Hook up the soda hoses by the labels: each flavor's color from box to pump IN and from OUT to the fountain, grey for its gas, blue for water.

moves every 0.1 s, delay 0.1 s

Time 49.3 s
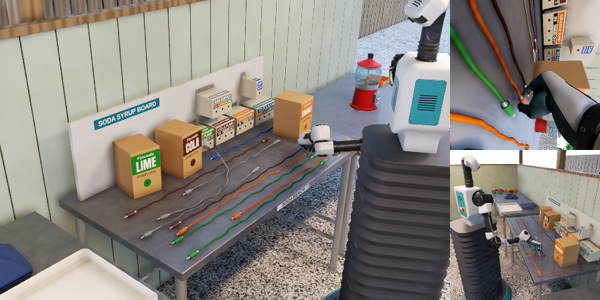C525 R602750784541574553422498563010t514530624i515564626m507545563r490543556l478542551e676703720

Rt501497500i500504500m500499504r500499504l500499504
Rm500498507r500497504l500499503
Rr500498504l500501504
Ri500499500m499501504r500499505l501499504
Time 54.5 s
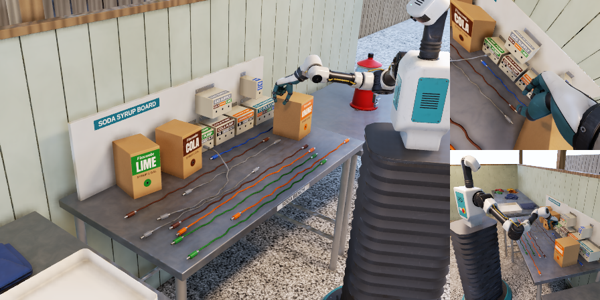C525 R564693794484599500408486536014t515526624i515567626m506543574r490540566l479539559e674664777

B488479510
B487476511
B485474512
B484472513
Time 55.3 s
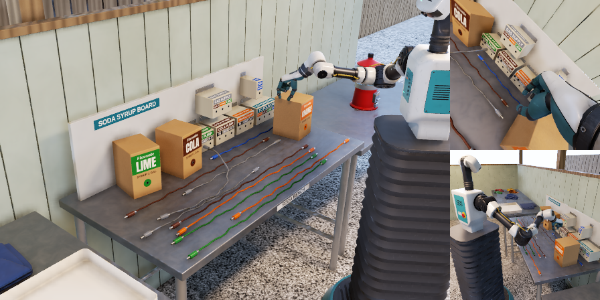C525 R570693807484599499406486530014t515526624i515567626m506543574r490540566l479539559e680664796

R500499499 B480464516
B479463516
B479463517
B479462518
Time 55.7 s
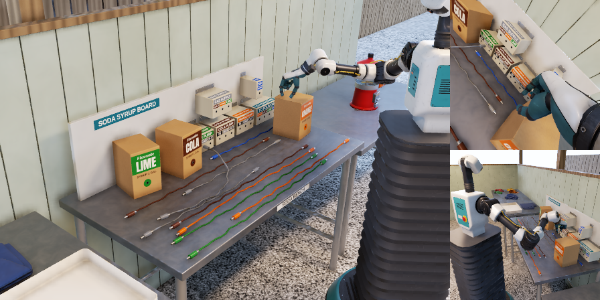C525 R575693818485599498404486524014t515526624i515567626m506543574r490540566l479539559e685664814

B478461518
B478461517
B479461517
B479462517
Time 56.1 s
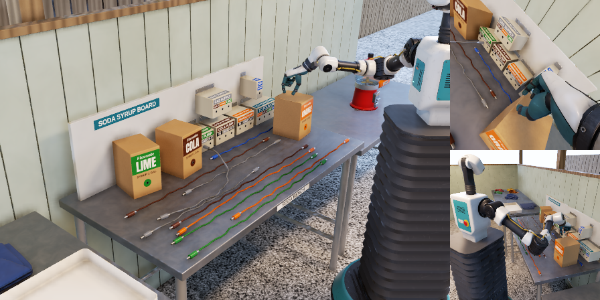C525 R578693828485599497403486519014t515526624i515567626m506543574r490540566l479539559e689664831

B479462517
B479463516
B480465516
B480465516
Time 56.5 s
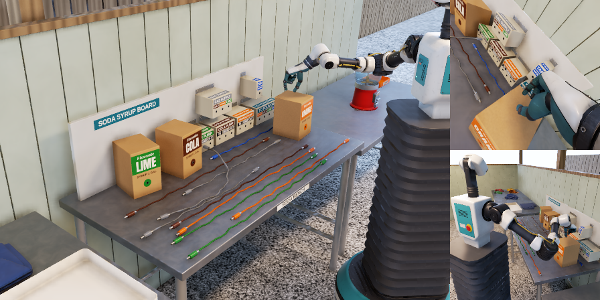C525 R581693838485599496402486514014t515526624i515567626m506543574r490540566l479539559e691664846

B481466515
B482468514
B483470514
B484472513
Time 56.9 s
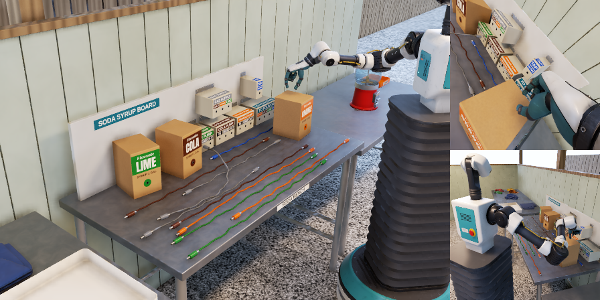C525 R583693846485599495402485511014t515526624i515567626m506543574r490540566l479539559e693664857

B485473512
B487476511
B488478510
B489481508
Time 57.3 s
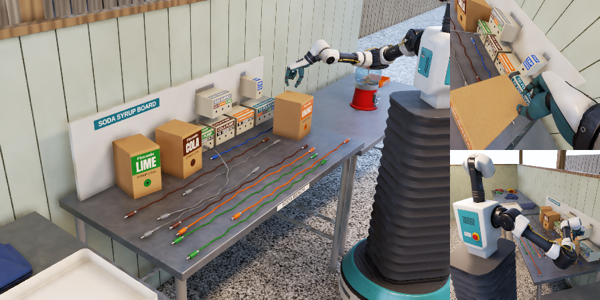C525 R584693854485599495401485507014t515526624i515567626m506543574r490540566l479539559e694664871

B490483507
B492486506
B494489506
B495492504
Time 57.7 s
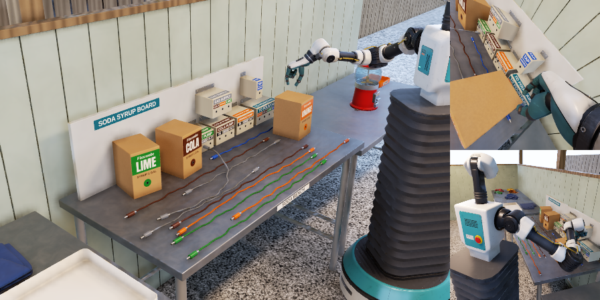C525 R585693858485599495401485505014t515526624i515567626m506543574r490540566l479539559e694664877

B497494503
hold
hold
hold
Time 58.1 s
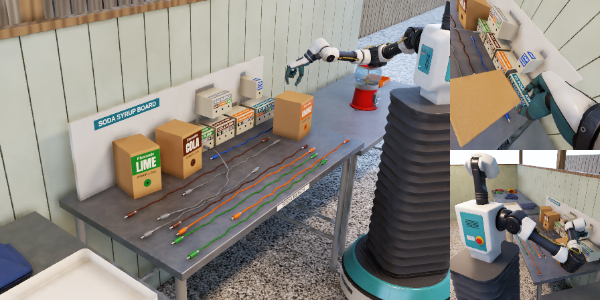C525 R585693859485599494401486504014t515526624i515567626m506543574r490540566l479539559e694664878

hold
hold
hold
R496489513494497497500
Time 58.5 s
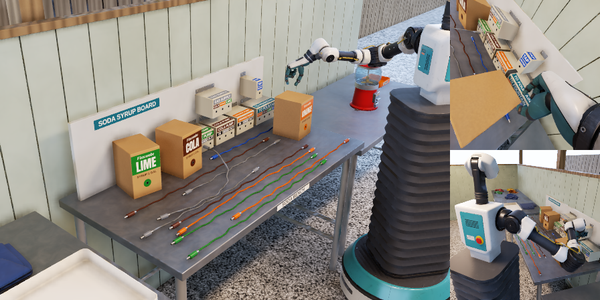C525 R585693859485599495401486504014t515526624i515567626m506543574r490540566l479539559e694664878

R491480525487495493500
R492479530484497493500
R496486528483500495500
R500493525482502496500
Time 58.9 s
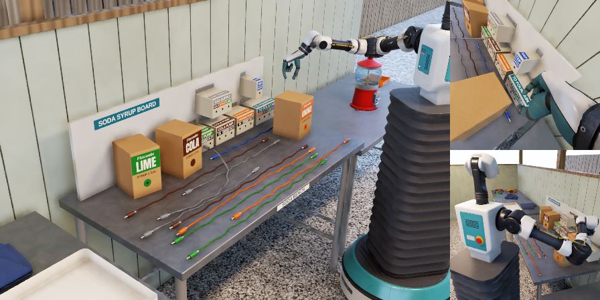C525 R582687870495596473400495502014t515526624i515567626m506543574r490540566l479539559e690651883

R503499521482502496500
R505505518483503497500
R506511515483504497500
R507516513482504497500
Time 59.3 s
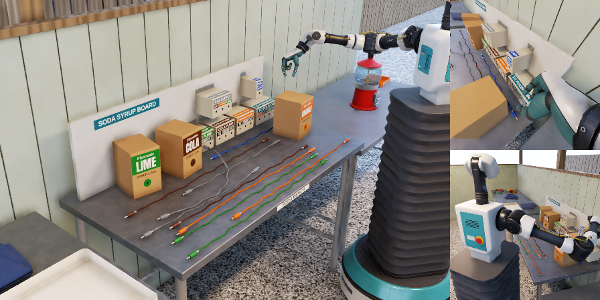C525 R583688877497588452400500506014t515526624i515567626m506543574r490540566l479539559e689649884

R507520509482504498500
R509525506483504498500
R511528503483504497500
R513532499483504497500
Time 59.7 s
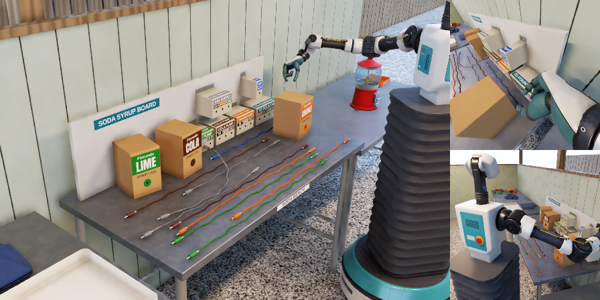C525 R586698880497572431401506511014t515526624i515567626m506543574r490540566l479539559e687652882

R514536496483504497500
R516539493483504497500
R517538490484504496500
R516533489487504496500
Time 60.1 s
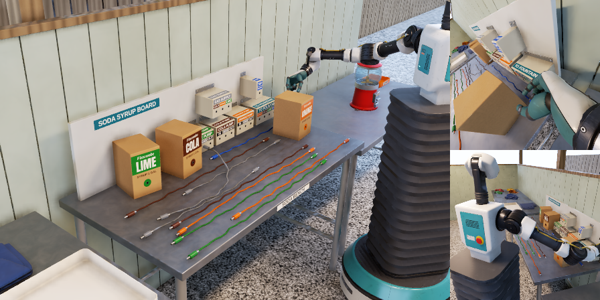C525 R592713878495552415402514515014t515526624i515567626m506543574r490540566l479539559e685660877

R513526489490503497500
R510518491493502498500
R508512492495501499500
R505505495
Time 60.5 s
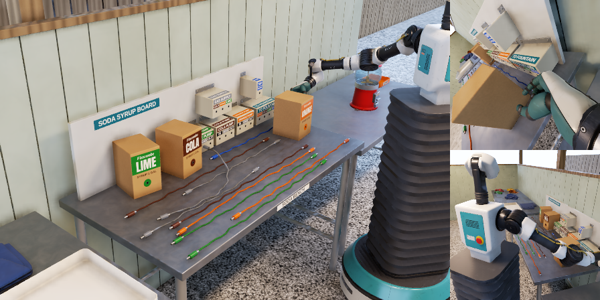C525 R597724874493539408403520516014t515526624i515567626m506543574r490540566l479539559e683667872

hold
hold
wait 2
R502497498
R503496497
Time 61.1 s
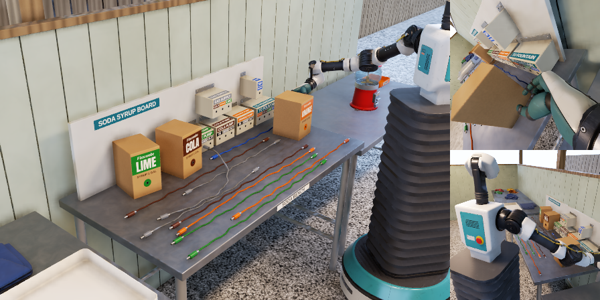C525 R597725874493539408403520516014t515526624i515567626m506543574r490540566l479539559e683667872

hold
hold
hold
Rt500487500i506514500m500496504r500496505l501498505
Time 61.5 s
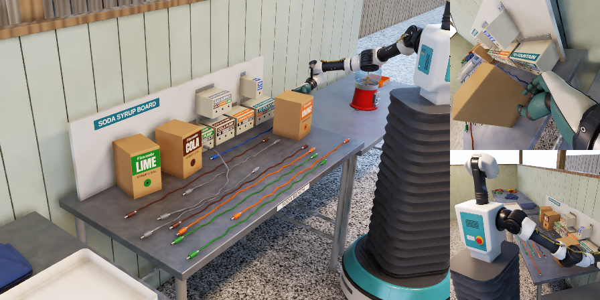C525 R598725874493539408403520516014t515526624i515567626m506543574r490540566l479539559e684667872

Rt500471500i506523501m500500509r499501511l500502510
Rt501466499i505524500m499505513r499503512l499502511
Rt502468496i502522498m499507513r499505513l498503511
Rt502473493i500517497m499508513r499507513l498505511
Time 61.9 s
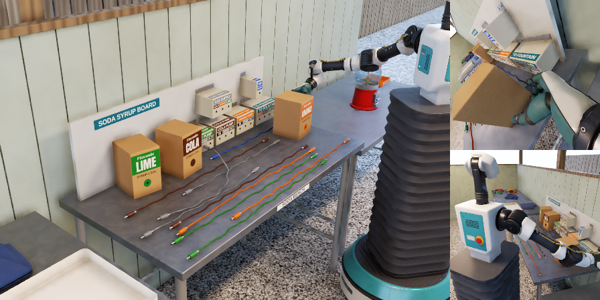C525 R598725874493539408403520516062t516493624i521594626m505546587r489542579l478540571e684667872

Rt501476490i500512498m500510512r499508512l499507511
Ri500508498m500512512r500510512l499508510
Ri501507498m500513511r500511511l500510509
Ri501507498m500515510r500513510l500511508
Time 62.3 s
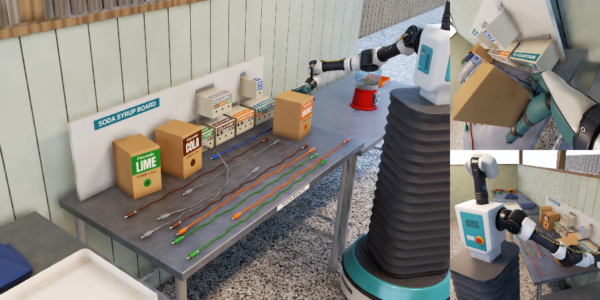C525 R598725874493539408403520516096t517470615i521608623m505559603r489553596l477549585e684667872

Rm499516509r500514509l500512508
Ri500502499m499517507r499516508l499512506
Rm499519506r499516507l499510505
Rm500515504r499512504l500506503
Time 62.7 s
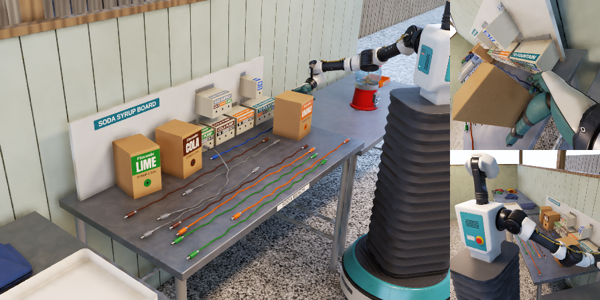C525 R598725874493539408403520516096t517469614i522611622m504580614r488572607l476564594e684667872

Rt500499499i500505497m500512502r500508503l500504503
Rt498497497i500511493m500516501r500510503l500505503
Rt498496494i499517488m500527498r500523504l499521506
Rt497496494i499517487m500531495r500539500l497538502
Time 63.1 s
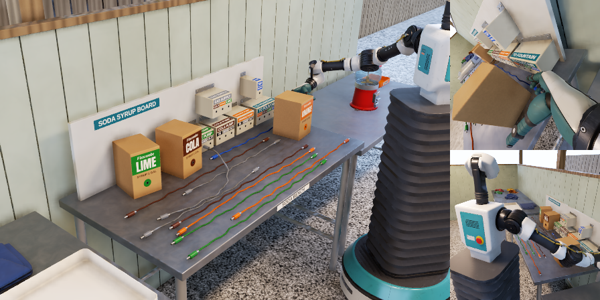C525 R598725874493539408403520516096t516466611i521619618m504602616r488587612l476573599e684667872

Rt497497495i500512489m500526493r500537496l495547489
Rt500499497i500505494m500517494r500527493l495536483
Rm500508496r500515493
Rl498507493
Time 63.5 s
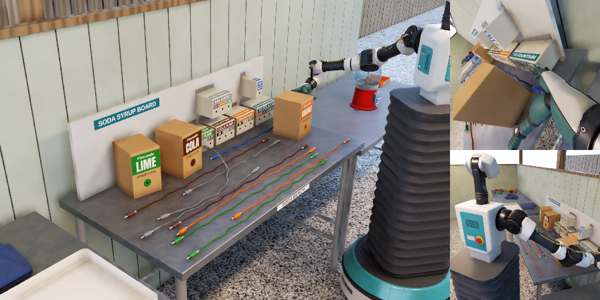C525 R598725874493539408403520516096t515464606i521630607m504630609r488627607l470623586e684667872

R500497496500500499500t500504504i500493505m500495504r500497503l501497504
R495498486500497497500t500504505i500494505m500495504r500496504
R490500475500494495500i500494504m500496504r500496504
R487501468500493494500t500503503i500497502m500497503r500497503
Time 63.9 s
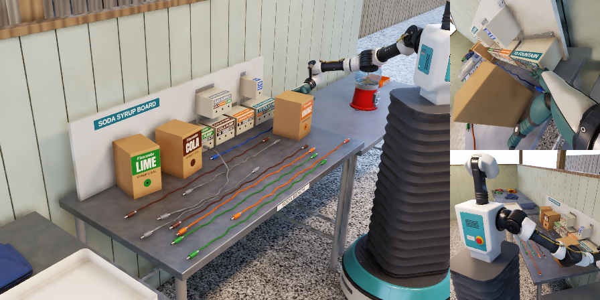C525 R595725869498538408404524512096t515468610i521624612m504625612r488626609l471620590e681669870

R487501467501494494500t500503503i500498502
R487501468501496497500t500503501i500499501m500499500
R487501470t500514507i500491504m500495501
R486502470500500500500t500502501i500498501m500499501
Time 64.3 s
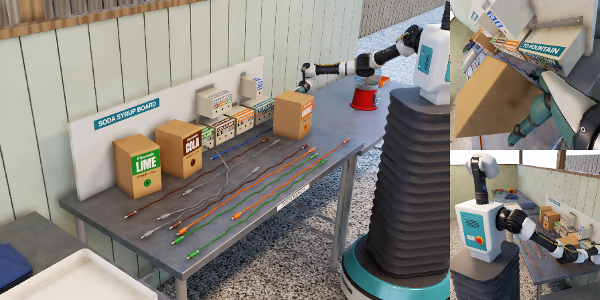C525 R590726856506539408405529506096t515473614i521620614m504623614r488623611l471619590e677673864

R486502473t500510505i500494503m500496502
R491501483t501519507i500491504m500494502
R497499493t500494497i500504498m500502500
Rt502494497m500504499
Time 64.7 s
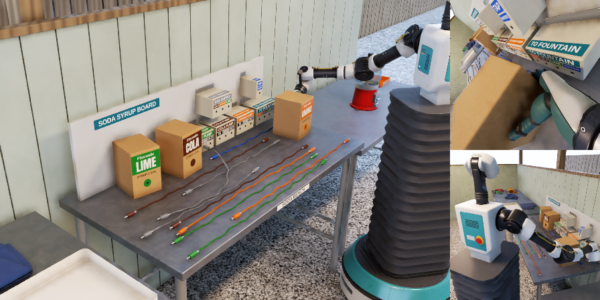C525 R586727850507539408405530506096t514477616i521614617m504617616r488623611l471619590e675675861

Rt502492496i500509496
Rt502495497i500503498
R505498497i500501500
R509498495t502499499i500499500
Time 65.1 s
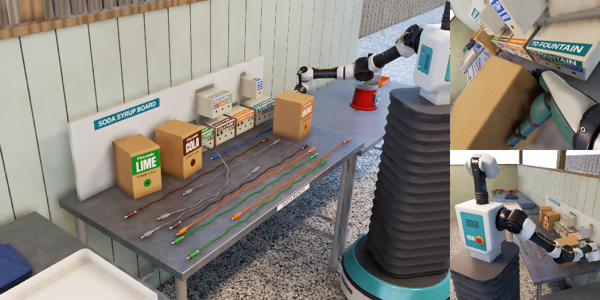C525 R585728848506539408405529506096t515468612i521623613m504623615r488623611l471619590e676675861

R511498494t502501500
R512497493t500502501
R516498490t499504503i500498502m500498501r500494504l501495505
R520498486t499505503i500495503m500496502r500498501
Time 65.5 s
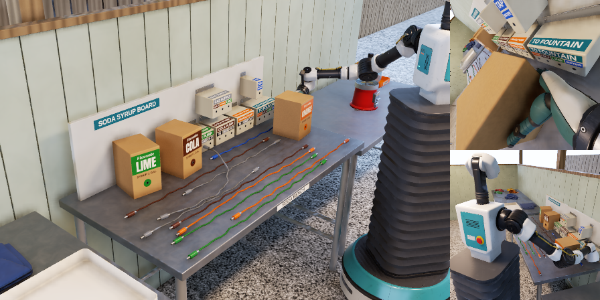C525 R588728848505539408405530507096t516469612i521624612m504626614r488624611l471619590e681676863

R525498482
R530498478t500503501l500499501
R531498475r500497501
R530498474r500497502
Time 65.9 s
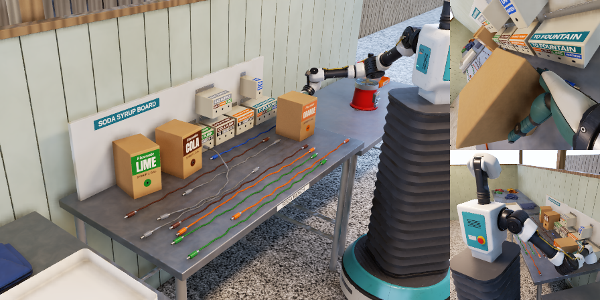C525 R597728845503540408405528510096t515474615i521629609m504630611r487627609l471616593e695675872

R522499478r500497502
Rr501497502
Rr501496502
hold
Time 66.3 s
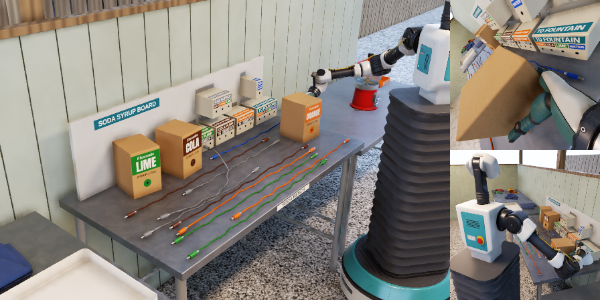C525 R601728842502540408405528510096t515475615i520630608m504631611r487628608l471616593e699673874

hold
hold
hold
hold
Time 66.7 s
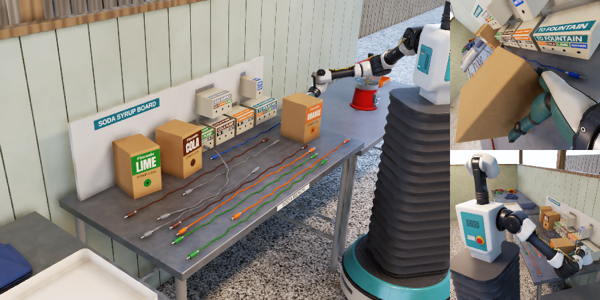C525 R601728841503540408405528510096t515475615i520629609m504630611r487627608l471616594e699674873

R505498493
Rm500491504
Rr500498501
hold
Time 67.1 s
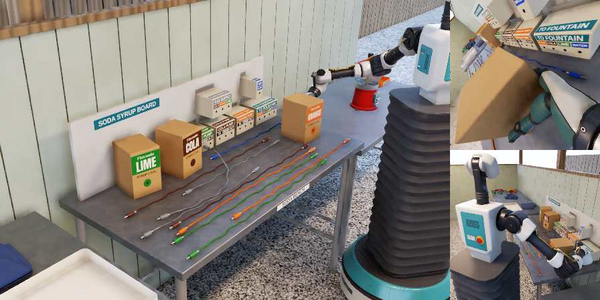C525 R601728841503540408405529509096t515475615i520628610m504629612r487626609l471616594e699674873

hold
hold
hold
hold
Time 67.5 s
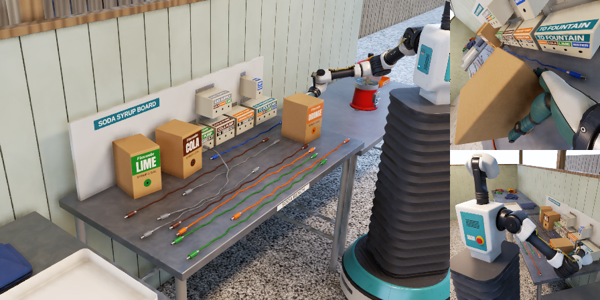C525 R601728840504540408405529508096t515475615i520627610m504628612r487625609l471616594e699674873

hold
hold
hold
hold
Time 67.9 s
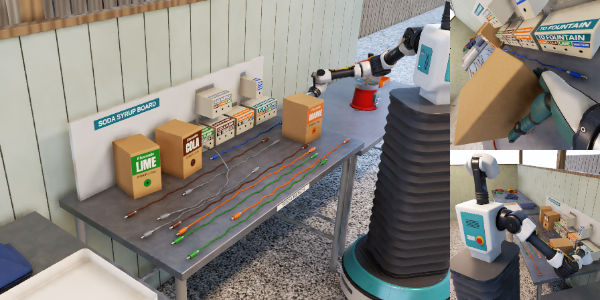C525 R601728840504539408405529508096t515475615i520626611m504627613r487625610l471616594e699674873

hold
hold
hold
hold
hold
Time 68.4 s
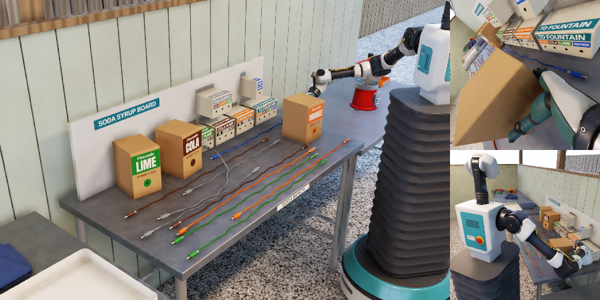C525 R601728840504539408405529508096t515475615i520625611m504626613r487625610l471616594e698674873

hold
hold
R499500499495498503500
R495502501490498506500
R493504499486498508500
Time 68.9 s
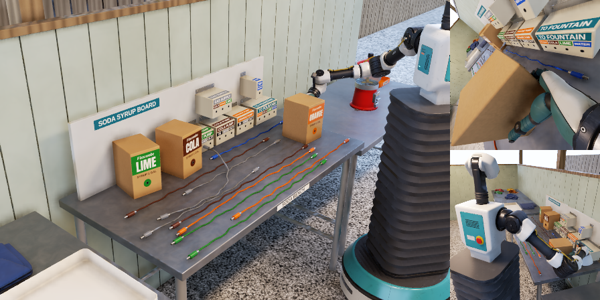C525 R600728841504533406403525505096t515475615i520622614m503622615r487625610l471616594e696676870

R493505496486498509500
R494506494486499509500
R495505494487499508500
R500502493491498505500
